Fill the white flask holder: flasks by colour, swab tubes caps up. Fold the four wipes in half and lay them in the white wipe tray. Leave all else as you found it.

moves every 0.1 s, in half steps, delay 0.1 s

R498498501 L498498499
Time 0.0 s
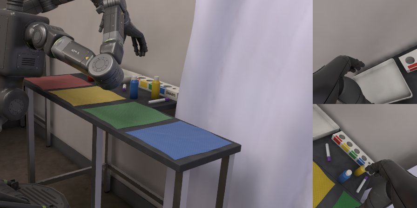C516 R478559627500600500563500577096t515488623i521606624m504606625r487607622l472604602e465563550 L447544716500600500437500423096t515512623i521394624m504394625r487393622l472396602e363517734

hold
Li501500500r500511501l500502501
L496498501i502500500m501500500r500542494l502524507
R496496499 Lm502500500r502564467l506554496
Li502500500r503553447l507562469
Lr502526452l504540454
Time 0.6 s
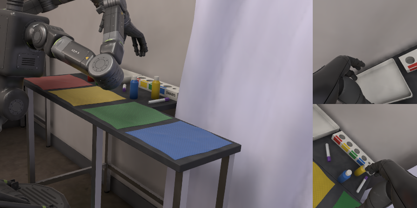C516 R478559627500600500563500577096t515488623i521606624m504606625r487607622l472604602e465562550 L447544716500600500437500423096t515512623i523395624m505394625r488435615l474421609e363517734

Lr501504475l502514464
Ll501500484
Li500502501r500499497l501499493
L495500497t500494501i500509501m500506500
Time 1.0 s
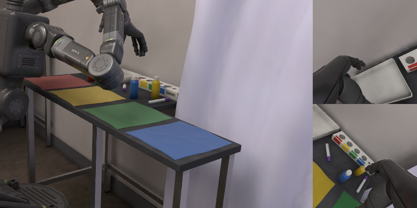C516 R478559627500600500563500577096t515488623i521606624m504606625r487607622l472604602e465562550 L447544716500600500437500423096t515512623i524395624m506394625r490460568l478462564e363517734

L494506493500502500500t500489501i500514501m500512500
L493518487500504500500t500489501i500512500m500512500
L489532480500506500500t500488500i500509499m500512500
L487544473500506500500t500494500i500504500m500505500
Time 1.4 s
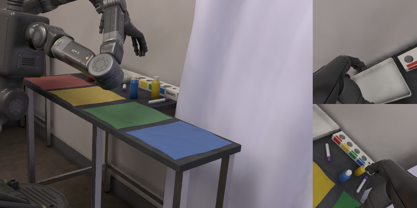C516 R478559627500600500563500577096t515488623i521606624m504606625r487607622l472604602e465562550 L446546715500600500436500423082t515503624i524408626m506404625r490460566l479461560e363518735

L485550467499508498500t500494500i500503500m500505500
L484552465499510498500t500496500i500502500m500501500
L482556463500510500500t500492500i500505500m500504500r500500499l500500499
L483556465500510500500t500498500i500501500m500501500r500501500l500501500
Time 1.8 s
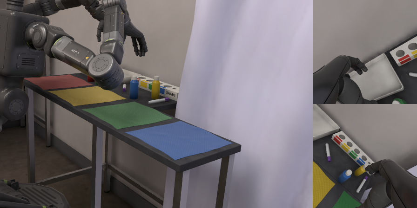C516 R478559627500600500563500577096t515488623i521606624m504606625r487607622l472604602e465562550 L444557708501600500431500427068t515495624i524413625m506411625r490460566l479461560e363523737

L484556463500510500500t500501500i500499500m500502500r500500501e505522503
L485552467500508500500r500500501
L486546471500508500500t500502500
L488536476
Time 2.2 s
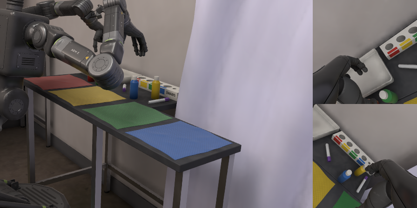C516 R478559627500600500563500577096t515488623i521606624m504606625r487607622l472604602e465562550 L441568701500600500427501432065t515493624i524413625m506413625r490460566l478461560e364528738

L492522484500504500500
L494510491
hold
hold
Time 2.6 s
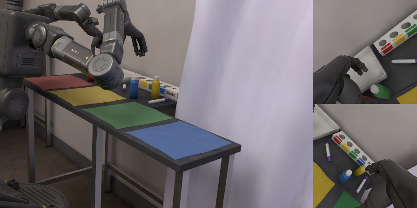C516 R478559627500600500563500577096t515488623i521606624m504606625r487607622l472604602e465562550 L439574697500600501425501434066t515494624i524413625m506413625r490460566l478461560e365531738

hold
R498498501
hold
L496496501
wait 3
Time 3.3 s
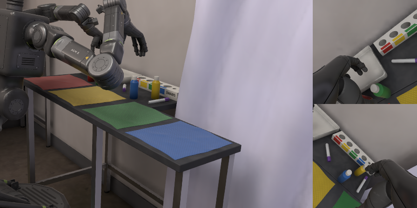C516 R478559627500600500563500577096t515488623i521606624m504606625r487607622l472604602e465562550 L439574698500600500425501434066t515494624i524413625m506413625r490460566l478461560e364531738

L498504501
L498512501
L497526503498500501500
L495540503
L495552503
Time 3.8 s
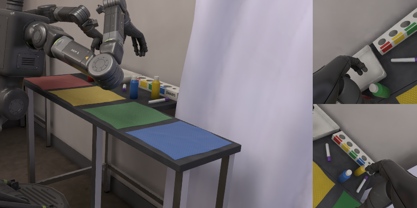C516 R478559627500600500563500577096t515488623i521606624m504606625r487607622l472604602e465562550 L439577698500600500425500434066t515494624i524413625m506413625r490460566l478461560e364533738

L496556501e501526504
L498554501
L498546501
L498532499
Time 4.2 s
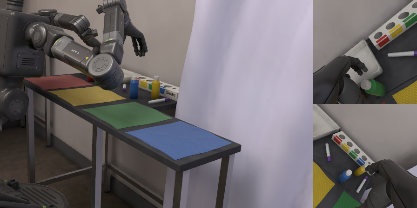C516 R478559627500600500563500577096t515488623i521606624m504606625r487607622l472604602e465563550 L439588698500600500425500434066t515494624i524413625m506413625r490460566l478461560e364539739

L496520499
L498508501
L498502501
hold
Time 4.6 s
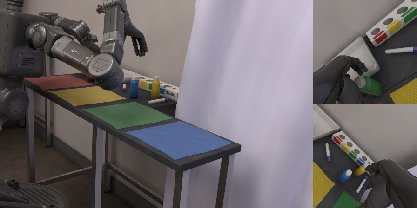C516 R478559627500600500563500577096t515488623i521606624m504606625r487607622l472604602e465563550 L439593698500600500425500434066t515494624i524413625m506413625r490460566l478461560e364542739

hold
Lt500495500i500506500m501505500
hold
Lt500495500m500505500
Lt500495500i500505500m500505500
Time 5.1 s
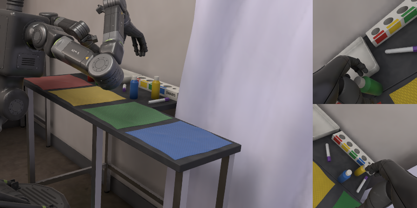C516 R478559627500600500563500577096t515488623i521606624m504606625r487607622l472604602e465563550 L439593698500600500425500434057t515490624i524418625m507417625r490460566l478461560e364542739

Lt500496500i500505500m500505500
Lt500496500i500505500m500505500
Lt500496500i500505500m500505500
Lt500496500i500505500m500505500
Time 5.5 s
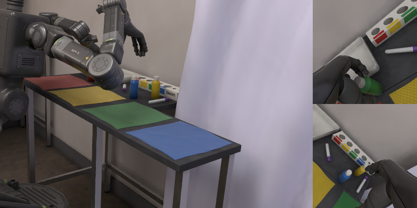C516 R478559627500600500563500577096t515488623i521606624m504606625r487607622l472604602e465563550 L439593698500600500425500434047t515485624i524423625m506423625r490460566l478461560e364542739

Lt500496500i500505500m500505500
Lt500496500i500505500m500505500
Lt500496500i500504500m500505500
Lt500496500i500504500m500505500
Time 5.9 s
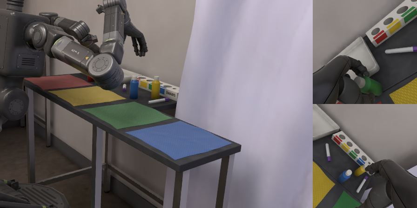C516 R478559627500600500563500577096t515488623i521606624m504606625r487607622l472604602e465563550 L439593698500600500425500434037t515481624i524430625m506428625r490460566l478461560e364542739

Lt500496500i500505500m500505500
Lt499500500m500500499
Li500502500m500500499
Lt500493499m500504499r500500499
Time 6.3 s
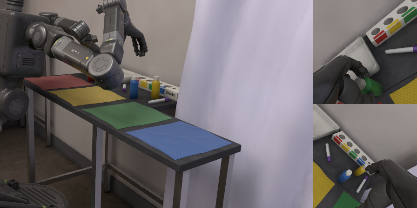C516 R478559627500600500563500577096t515488623i521606624m504606625r487607622l472604602e465563550 L439593698500600500425500434033t515480625i524433626m506431625r490460566l478461560e364542739

Lt501486498i499504499m500507499r500500497l501500497
Lt501487498
Lt501487497i499505498r500500497
Lt501488497m499507497r500500497l501499497
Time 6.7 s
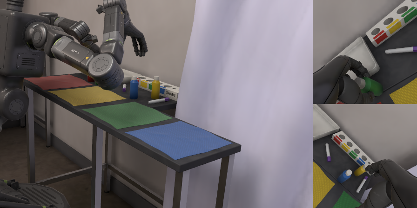C516 R478559627500600500563500577096t515488623i521606624m504606625r487607622l472604602e465563550 L439593698500600500425500434031t515478625i524433626m507431626r490460563l479461557e364542739

hold
Lt501489498r500500497
Lm500507498r500500497l500500498
hold
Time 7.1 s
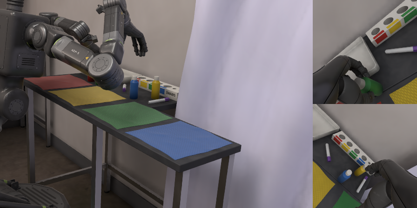C516 R478559627500600500563500577096t515488623i521606624m504606625r487607622l472604602e465563550 L439593698500600500425500434030t515478624i523433625m506432625r490460560l479460555e364542739

Lr500499497l500500498
hold
hold
Lr500499499l500499499
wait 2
L498490501r499499499l500499499
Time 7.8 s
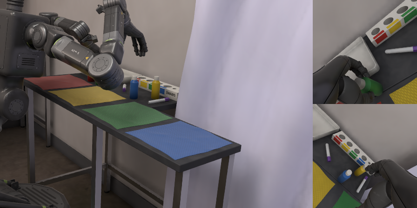C516 R478559627500600500563500577096t515488623i521606624m504606625r487607622l472604602e465563550 L439593698500600500425500434030t515478624i523434625m506432625r490459557l479460552e364542739

L498480501
L498462501
L498448501
L503434505t500487497r500499500e499460496
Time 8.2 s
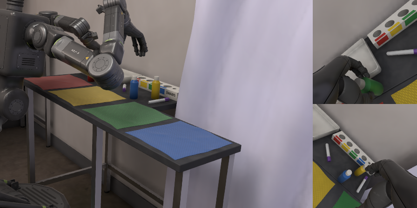C516 R478559627500600500563500577096t515488623i521606624m504606625r487607622l472604602e465563550 L439589698500600500425500434030t515478624i523434625m506432625r490458556l478459551e364540739

L509428512t500485497i499506499m500508497
L522430521t501483496m500509497
L533442531i499507499
L541448537
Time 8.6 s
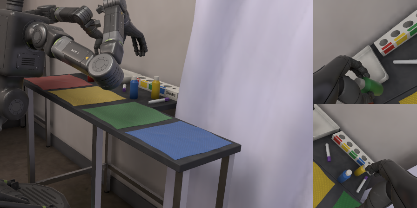C516 R478559627500600500563500577096t515488623i521606624m504606625r487607622l472604602e465562550 L442575701500600500425500434030t515478624i523434625m506432625r490457556l478459551e364533739

L543450538
L538454535
L533460531
L522472521
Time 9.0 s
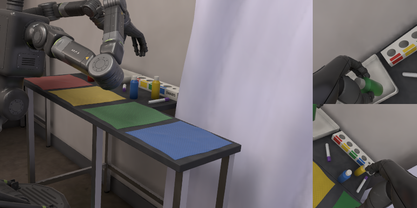C516 R478559627500600500563500577096t515488623i521606624m504606625r487607622l472604602e465562550 L451566709499600499425499434030t515477624i523434625m506432625r490457556l478459551e366529737

L514482513
hold
L499494502
hold
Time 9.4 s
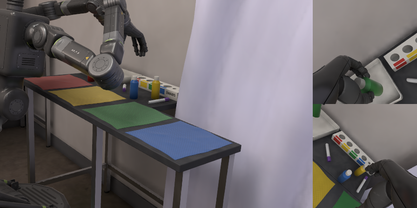C516 R478559627500600500563500577096t515488623i521606624m504606625r487607622l472604602e465562550 L454563711500600499425500434030t515477624i523434625m506432625r490457556l478459551e367528735

hold
B499497499
B497489495
B494477489
B491466483
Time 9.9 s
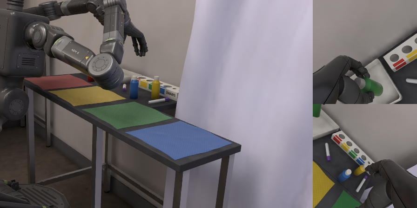C516 R478559625500600500564500577096t515488623i521606624m504606625r487607622l472604602e465563548 L455563710500600499424500435030t515477624i523434625m506432625r490457556l478459551e369528734

B489457479
B487451476
B485447474
B485448474
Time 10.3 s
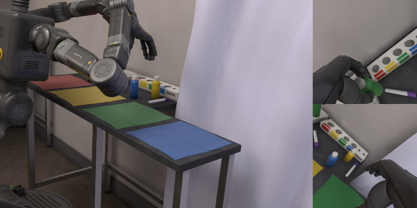C516 R489559602500600500568500573096t515488623i521606624m504606625r487607622l472604602e471563526 L471563688500600500420500439030t515477624i523434625m506432625r490457556l478459551e386528717

B486451475
B488457478
B491465483
L495498505 B494475488
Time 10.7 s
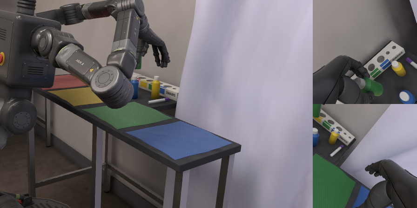C516 R500559573500600500574500568096t515488623i521606624m504606625r487607622l472604602e476562499 L488563660500600500416500446030t515477624i523434625m506432625r490457556l478459551e405528696

B497487494
hold
hold
hold
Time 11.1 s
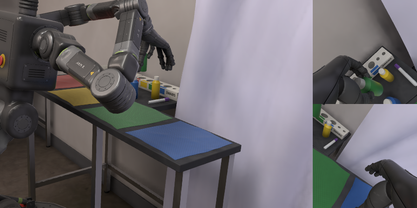C516 R502559564500600500575500566096t515488623i521606624m504606625r487607622l472604602e477562491 L493563651500600500415500447030t515477624i523434625m506432625r490457556l478459551e410528690

Lt500484496m500510496
hold
hold
hold
